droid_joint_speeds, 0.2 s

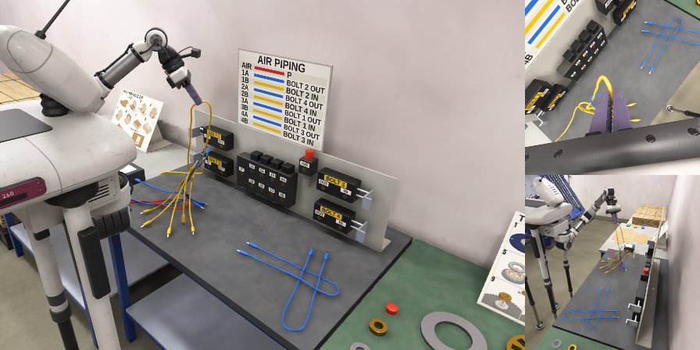R joints -79 114 46 93 -126 -96 4, 654 100 1341, 39 -34 -85, -65 -76 0, 5. Torso joints 648. Base. Camera -150 -853 1705, 69 57 -46, 65 -76 4

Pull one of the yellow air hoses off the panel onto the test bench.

[0.00, 0.00, 0.00, 0.00, 0.00, 0.00, 0.00, 1.00, 0.000, 0.000, 0.000, 0.00]
